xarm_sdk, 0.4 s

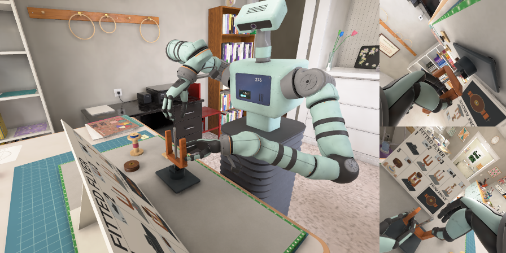R 545 56 234, -1 0 -100, 100 0 -1, 21, tips 12 22 104, 18 56 105, 3 56 105. L 556 108 118, 99 -4 -16, 2 99 -12, 10, tips 12 -28 104, 18 -50 105, 3 -52 105. Base. Camera 851 541 426, -55 -75 -37, -80 60 -3
right.set_servo_cartesian([545.0, 55.9, 234.1, -179.6, 0.0, 90.0])
right.set_gripper_position(222)
right.move_thumb(12.5, 22.4, 104.3)
right.move_index(17.6, 56.0, 105.4)
right.move_middle(3.5, 56.1, 104.9)
left.set_servo_cartesian([556.2, 107.7, 117.5, -143.2, 78.2, -144.8])
left.set_gripper_position(105)
left.move_thumb(12.2, -28.3, 104.1)
left.move_index(17.9, -49.8, 104.7)
left.move_middle(3.3, -51.8, 104.6)
base.move(0.0, 0.0, 0.0)

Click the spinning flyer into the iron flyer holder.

right.set_servo_cartesian([544.5, 56.2, 224.5, -179.6, -0.1, 89.9])
right.move_thumb(12.2, 22.3, 104.5)
right.move_index(17.6, 56.2, 105.7)
right.move_middle(3.5, 56.2, 105.0)
left.set_servo_cartesian([556.7, 107.8, 110.9, -141.1, 77.9, -142.3])
left.set_gripper_position(0)
left.move_thumb(17.1, -42.4, 99.0)
left.move_index(17.2, -41.6, 101.7)
left.move_middle(3.6, -46.6, 103.2)
